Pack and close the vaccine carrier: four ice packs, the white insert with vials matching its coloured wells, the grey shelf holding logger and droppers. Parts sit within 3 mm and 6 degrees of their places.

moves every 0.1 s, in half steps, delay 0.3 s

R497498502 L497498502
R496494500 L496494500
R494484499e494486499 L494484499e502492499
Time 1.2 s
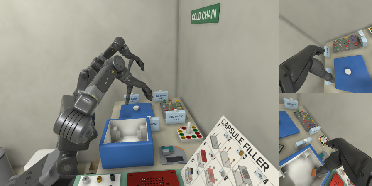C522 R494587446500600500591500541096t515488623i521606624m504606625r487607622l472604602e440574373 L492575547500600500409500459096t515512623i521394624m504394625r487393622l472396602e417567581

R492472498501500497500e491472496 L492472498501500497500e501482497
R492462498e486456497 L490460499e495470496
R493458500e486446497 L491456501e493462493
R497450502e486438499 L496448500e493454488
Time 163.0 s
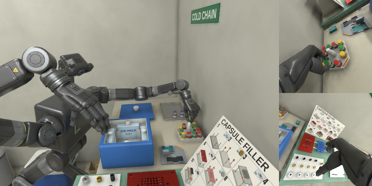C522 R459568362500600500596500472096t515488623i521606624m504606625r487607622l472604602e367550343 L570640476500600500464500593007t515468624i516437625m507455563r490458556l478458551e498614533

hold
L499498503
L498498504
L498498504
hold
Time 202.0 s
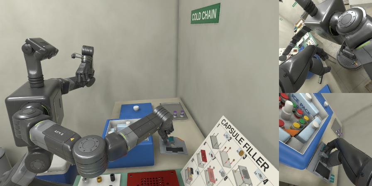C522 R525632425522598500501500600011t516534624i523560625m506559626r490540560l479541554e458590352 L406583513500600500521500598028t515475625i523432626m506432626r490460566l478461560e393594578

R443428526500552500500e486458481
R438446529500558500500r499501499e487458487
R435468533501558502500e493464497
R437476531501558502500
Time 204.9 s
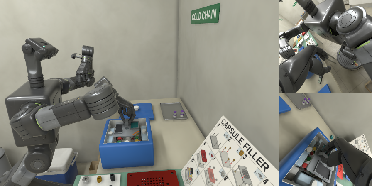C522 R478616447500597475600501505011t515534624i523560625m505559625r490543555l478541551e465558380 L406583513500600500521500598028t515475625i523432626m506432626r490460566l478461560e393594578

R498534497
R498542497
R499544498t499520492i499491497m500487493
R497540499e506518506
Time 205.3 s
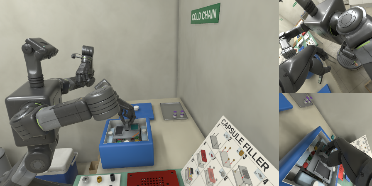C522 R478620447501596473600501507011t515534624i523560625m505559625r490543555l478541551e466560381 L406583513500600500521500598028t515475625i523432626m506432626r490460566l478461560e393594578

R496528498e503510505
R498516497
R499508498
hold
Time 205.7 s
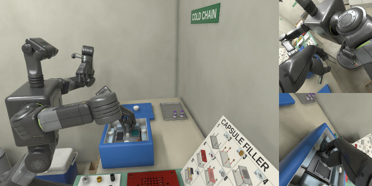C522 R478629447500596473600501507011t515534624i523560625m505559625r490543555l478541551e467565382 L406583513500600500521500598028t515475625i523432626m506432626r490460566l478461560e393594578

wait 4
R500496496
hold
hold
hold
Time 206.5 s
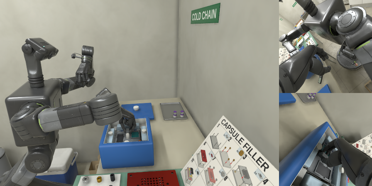C522 R478631447500596474600501507011t515533624i523559625m505559625r490543555l478541551e468566382 L406583513500600500521500598028t515475625i523432626m506432626r490460566l478461560e393594578

R499500498502502499500t500511497i500496499m500493497
R499500498502504499500t501500500i500499500m500499500
Rt500499500i500501500m500501500
Rt500499500i500502500m500502500
Rt500499500i500503500m500502500
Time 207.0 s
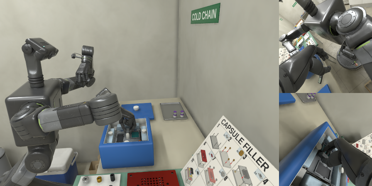C522 R478631447501597474600501506011t515533624i523560625m505559625r490543555l478541551e468566382 L406583513500600500521500598028t515475625i523432626m506432626r490460566l478461560e393594578

R499496498t500498500i500503500m500503500
R499480498t500494500i500506500m500507500r500499504l500499503
R497464499
R496470498t500497500m501504500r500498507l501498506
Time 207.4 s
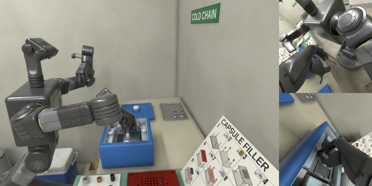C522 R478631447500597474600501505016t515531625i524562625m505561626r490543555l478541551e468566382 L406583513500600500521500598028t515475625i523432626m506432626r490460566l478461560e393594578

R498488497r500499504l501499503
hold
Rr500500502l500500502
hold
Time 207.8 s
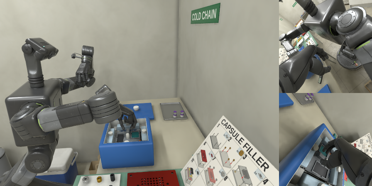C522 R478627447501597474600501505027t515526625i524567625m506568626r490541560l478540554e467564382 L406583513500600500521500598028t515475625i523432626m506432626r490460566l478461560e393594578

Rt500499500i500502501m500500499
Rt500491501i499511502m499492494r500500501
Rt500478502i497525502m499481478
Rt500468499i493531498m499479463r500500502l501500501
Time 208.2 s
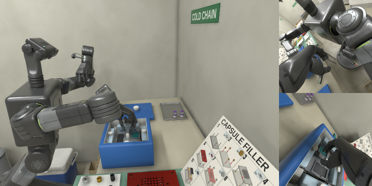C522 R478627447500597474600501505027t515526625i524568625m506568625r490541564l478539558e467564382 L406583513500600500521500598028t515475625i523432626m506432626r490460566l478461560e393594578

Rt500472497i493525496m499488461
Rm501495474r500499501l500500501
Rt500492498m501498490l500500501
Rm501499495
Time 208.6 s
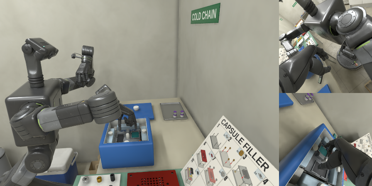C522 R478627447500597474600501505057t515500626i519596626m505546594r490541565l479539558e467564382 L406583513500600500521500598028t515475625i523432626m506432626r490460566l478461560e393594578

hold
R502484496
R512462493502500499500
R534450484503500498500
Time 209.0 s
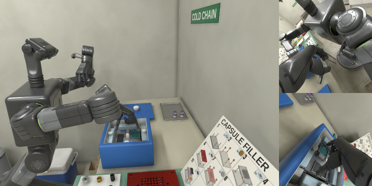C522 R478627447500597474600501505072t515488623i516605624m506544576r490540566l479539560e467564382 L406583513500600500521500598028t515475625i523432626m506432626r490460566l478461560e393594578

R562452471504500500500e484482456
R583462463507500500500t500505501i499490501e484492444
R594476459509500499500t500511501i499485501e487506445
R597492459509498499500t500512501i500485501e488514453
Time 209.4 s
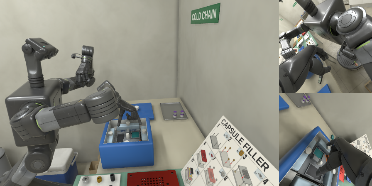C522 R483620445501597475600500505072t515488623i516605624m506544575r490540566l479539560e466561379 L406583513500600500521500598028t515475625i523432626m506432626r490460566l478461560e393594578

R599502458509498499500t500513500i500494500
R599506458509500499500t500504501i500496501
R595512460509500499500t500510501i500489500m500499498r500501499l500500499
R595516460509498499500t500503500i500498500m500499500r500501500l501500500
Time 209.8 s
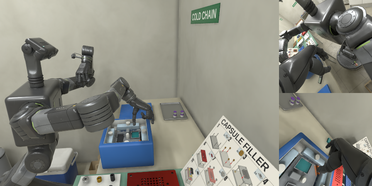C522 R503616438500598481600501506053t515499624i515589625m506544575r490540566l479539560e463562368 L406583513500600500521500598028t515475625i523432626m506432626r490460566l478461560e393594578

R595520460509498499500t500510500i500493500m500500498r500500499l500500499e501526490
R595524460511500498500t500498499i500506500m500500501r500500501l500500501e504524500
R594528461511500498500e507522507
R593532464509498499500
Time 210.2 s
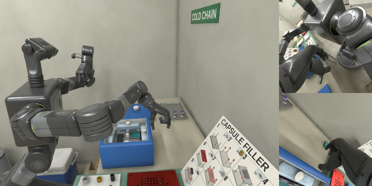C522 R524619429500599487600501507041t515508625i515583626m506543574r490541565l479539559e463567363 L406583513500600500521500598028t515475625i523432626m506432626r490460566l478461560e393594578

R593536464508498498500
R590542466508500498500
R585548467509500499500
R576556470507498500500
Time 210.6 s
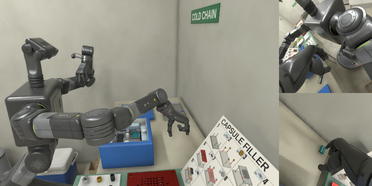C522 R544625422500600494600501507045t515506624i515588626m506543574r490540566l478539560e464572365 L406583513500600500521500598028t515475625i523432626m506432626r490460566l478461560e393594578

R561564477506498499500
R539564488503500498500
R517556497
R501536502
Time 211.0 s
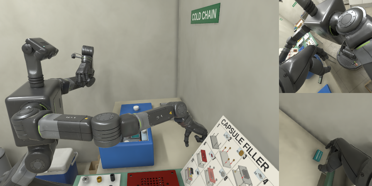C522 R562636414499600499600501508045t515506624i515588626m506543575r490541566l478539560e468581374 L406583513500600500521500598028t515474625i523432626m506432626r490460566l478461560e393594578

R497516502
hold
hold
hold
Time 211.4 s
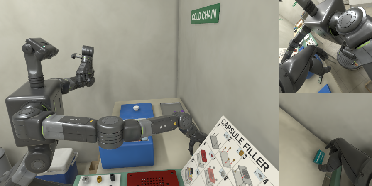C522 R565646413500600500600500508045t515506624i515588626m506543575r490541566l478539560e469588380 L406583513500600500521500598028t515475625i523432626m506432626r490460566l478461560e393594578

hold
hold
hold
R497498502
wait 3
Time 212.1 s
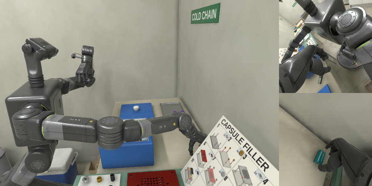C522 R565646414500600500600500508045t515506624i515588626m506543575r490541566l478539560e469589380 L406583513500600500521500598028t515475625i523432626m506432626r490460566l478461560e393594578

R499510498
R497522499t500504500i500498500
R497528499t500506500i500496500
R497526499t500506500
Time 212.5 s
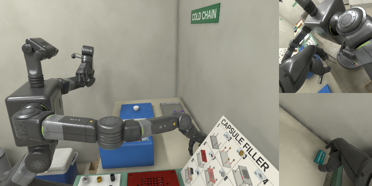C522 R565647414500600500600500508045t515506624i515588626m506543575r490540566l478539560e469589381 L406583513500600500521500598028t515475625i523432626m506432626r490460566l478461560e393594578

R499516498t500505500i500496500
R499504498t500504500i500496500
Rt500503500i500496500
Rt500503500i500500499
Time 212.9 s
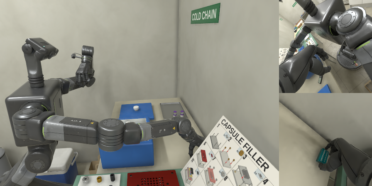C522 R565653414500600500600500508038t515511624i515584626m506543575r490540566l478539560e469592382 L406583513500600500521500598028t515475625i523432626m506432626r490460566l478461560e393594578

Ri500497500m500500499l500500499
Rt501507500i501492500m500500497r500500498l501500498
Rt501510499i501488499r500500497l501500497
Rm500500497
Rt501512499i501488499m500500497r500500497l501500497
R497486499m500500497r500500497
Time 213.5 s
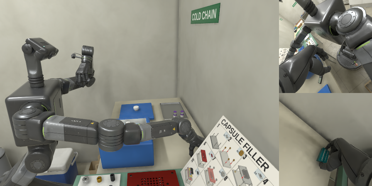C522 R565653414500600500600500508034t515514624i515582626m506543573r490540566l479539559e469592382 L406583513500600500521500598028t515475625i523432626m506432626r490460566l478461560e393594578

R497464499m500500497l500500498e501478494
R489438502502494499500m500500497r500500497l500500498e499464475
R475418508503486501500e494456456
R455414514501476502500m500500497r500500497l500501498e488456442
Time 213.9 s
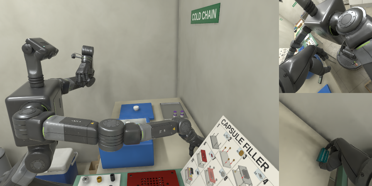C522 R565652414500600500600500508033t515514624i515580625m506543569r490540562l479539556e469592382 L406583513500600500521500598028t515475625i523432626m506432626r490460566l478461560e393594578

R438420522500466500500e480462433
R424430525500460500500e478470434
R417440530500454500500m500501498r499501499l500501498e477478439
R413448530501452502500e477484446
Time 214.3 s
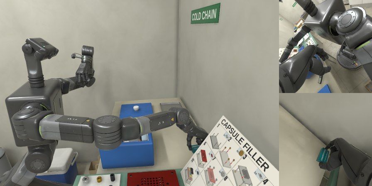C522 R560638416500600500598500517033t515514624i515581626m506543566r491540559l479540553e467583373 L406583513500600500521500598028t515475625i523432626m506432626r490460566l478461560e393594578

R409454532501450502500e480488456
R406456534501448502500m500501499r500501499l500501499
R404462535500448500500
R403466536500446500500
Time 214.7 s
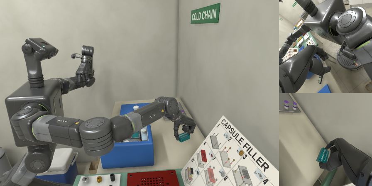C522 R544625422501600500588499547033t515514625i515581626m506544563r490541557l478541551e462578359 L406583513500600500521500598028t515475625i523432626m506432626r490460566l478461560e393594578

R403472536501446502500r500502499
R404480535499446503500
R403486536501444502500e495502491
R403496536501444502500e497504495
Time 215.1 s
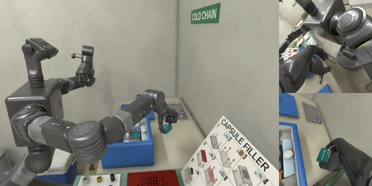C522 R524617429501600500565499576033t515514625i515581626m506545562r490542556l478542551e458577352 L406583513500600500521500598028t515475625i523432626m506432626r490460566l478461560e393594578

R403504536501446502500e499508498
R409522532501450502500e502514503
R423540528501458502500
R446550519501472502500
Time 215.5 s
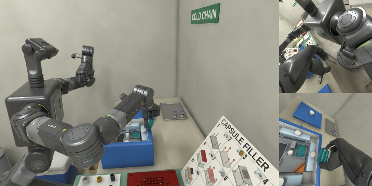C522 R504614437501600500530500595033t515514625i515581626m506545562r490543556l478542550e456577349 L406583513500600500521500598028t515475625i523432626m506432626r490460566l478461560e393594578

R473548510500486500500
R492534502500494500500
hold
hold
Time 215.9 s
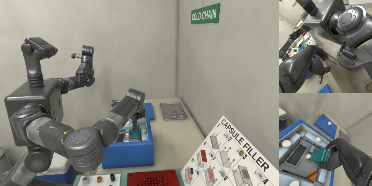C522 R488622442500600500501500600033t515514625i515581626m506545562r490543556l478542550e457581349 L406583513500600500521500598028t515475625i523432626m506432626r490460566l478461560e392594578

hold
R497508499
R497518499
R497520499
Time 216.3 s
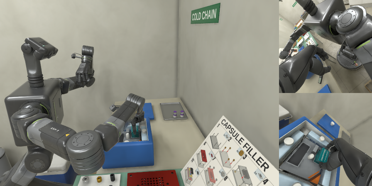C522 R488626443500600500498500600033t515514625i515581626m506545562r490543556l478542550e457583350 L406583513500600500521500598028t515475625i523432626m506432626r490460566l478461560e393594578

R499516498499502498500
R499516498
R499514498500500500500
R497508499
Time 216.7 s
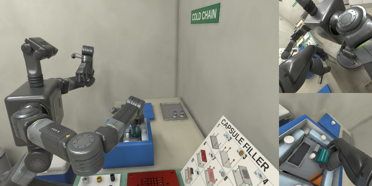C522 R488630443500600500498500600033t515514625i515581626m506545562r490543556l478542550e457585350 L406583513500600500521500598028t515475625i523432626m506432626r490460566l478461560e392594578

hold
hold
hold
Rt500506499i500494499
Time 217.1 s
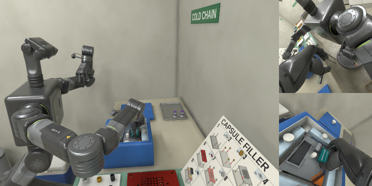C522 R488632443500600500499500600033t515514624i515581626m506545562r490543556l478542550e457586349 L406583513500600500521500598028t515475625i523432626m506432626r490460566l478461560e392594578

R499500498499500498500t501500500i500499500
Rt500499500i500501500
Rt500499500i500502500
Rt500498500i500502500
Rt500497500i500503500
Rt500497500
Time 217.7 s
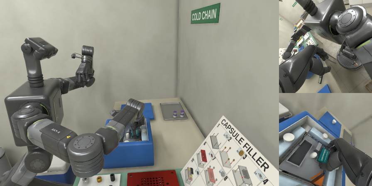C522 R488633443501600499499501600035t516513624i515582625m506545562r490543556l478542550e457586350 L406583513500600500521500598028t515474625i523432626m506432626r490460566l478461560e392594578

Rt500497500i500501500m500499502r500499501l500499501
Rm500499505r500499502l501497503
R497484499t500494500i500505500m500499506r500498506l500499504
R497458499t500489500i500510500m500500506r500499504l501498504
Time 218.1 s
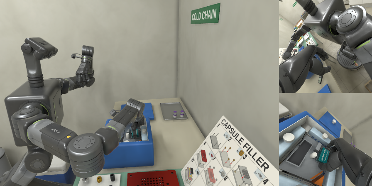C522 R488633443501600499499501600040t515510624i515585625m506545563r490543556l478542550e457586350 L406583513500600500521500598028t515474625i523432626m506432626r490460566l478461560e393594578

R495438510502506499500t500487500i500513500m500500506r500499507l501499505
R487432529502514499500m500500505r500499505e509464511
R480440548500524500500r500499503l500500503e516458526
R475456562500532500500r500500502e519460535
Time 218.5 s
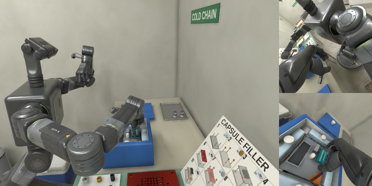C522 R488627443501600499499501600052t515502625i515593626m506544570r490541561l479539555e457585350 L406583513500600500521500598028t515475625i523432626m506432626r490460566l478461560e393594578

R473468571500536500500l500500501
R471480572501538502500l500500501
R471488572503538501500
R471496572502538499500
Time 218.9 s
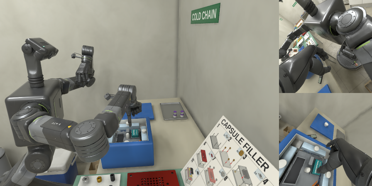C522 R484617454501600500518500598062t515495624i515599625m506544574r490540565l479539559e459577354 L406583513500600500521500598028t515475625i523432626m506432626r490460566l478461560e393594578

R471504572500538500500
R471510572500538500500
R472522569502538499500e517486586
R472536569502538499500e514492592
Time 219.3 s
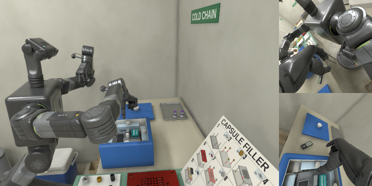C522 R478615469501600499544500590062t515495624i515599625m506544574r490541566l478539559e465571366 L406583513500600500521500598028t515475625i523432626m506432626r490460566l478461560e393594578

R474554565503534501500
R476576557501530502500
R483588541500524500500
R489592521502514499500
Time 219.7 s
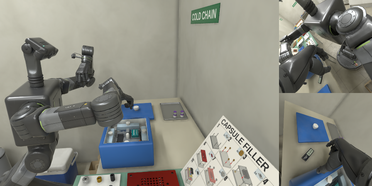C522 R473621484501600500566500575062t515495624i515599625m506544574r490541566l478539559e468568385 L406583513500600500521500598028t515475625i523432626m506432626r490460566l478461560e393594578

R494584506e502548522
R497564499
R499538498
hold
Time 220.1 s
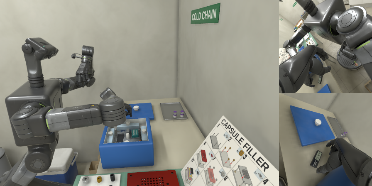C522 R470640492500600500576500565062t515495624i515599625m506544574r490541566l478539559e470578399 L406583513500600500521500598028t515475625i523432626m506432626r490460566l478461560e393594578

R499500498
hold
hold
hold
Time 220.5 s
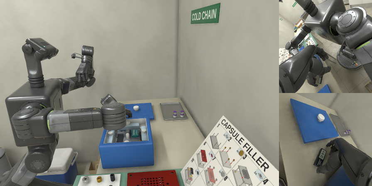C522 R470648492500600500576500565062t515495624i515599625m506544574r490541566l478539559e470583400 L406583513500600500521500598028t515475625i523432626m506432626r490460566l478461560e393594578

hold
R500498496
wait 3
R501510497500502500500
R501522497t500503500i500497500
R500528496t500505500i500495500
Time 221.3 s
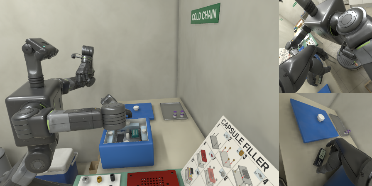C522 R470647492501600500576499565062t515495624i515599625m506544574r490541566l478539559e470583400 L406583513500600500521500598028t515474625i523432626m506432626r490460566l478461560e393594578

R498524497
R499514498t500504500i500496500
Rt500504500i500496500
Rt500504500i500496500
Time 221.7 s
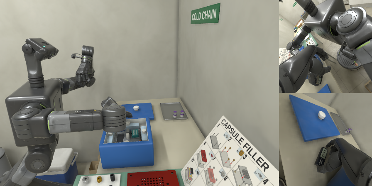C522 R470652492500600500577500564056t516499625i515595626m506544574r490541566l478539559e470586400 L406583513500600500521500598028t515475625i523432626m506432626r490460566l478461560e393594578

Rt499500500i500499500
Rt499505501i500496501r500500499
Rt500509501i500491501m500500497r500500497l501501498
Rt501512501i500488501
Rt501511500m500500497r500500497l501501497
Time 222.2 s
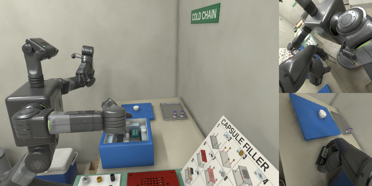C522 R470654492500600500577500564052t515501624i515592625m506544574r490541566l478539559e470587400 L406583513500600500521500598028t515475625i523432626m506432626r490460566l478461560e393594578

Rm500500497r500500497
R498484497m500500497l500500498
R498462497m500500497r500500497l500500498
R499432498m500500497l500500498e501456497
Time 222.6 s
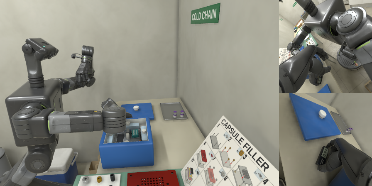C522 R470653492500600500577500564050t515502625i515591626m506544571r490541563l479540557e470587400 L406583513500600500521500598028t515475625i523432626m506432626r490460566l478461560e393594578

R499408498m500500497r500500497l500501498e500438496
R499392491500496500500e497430483
R498392478499490503500m500500497r500501498l500501498
R500398458498482501500
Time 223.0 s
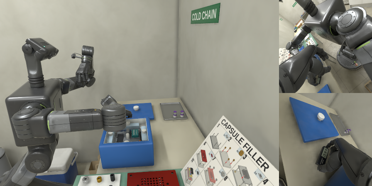C522 R470647492500600500577499564050t516503625i515591626m506544567r490541560l479540554e470583400 L406583513500600500521500598028t515475625i523432626m506432626r490460566l478461560e393594578

R498416436500472500500
R497438422500466500500m500501499r499501499l500501499
R495458416500464500500
R495476416500462500500
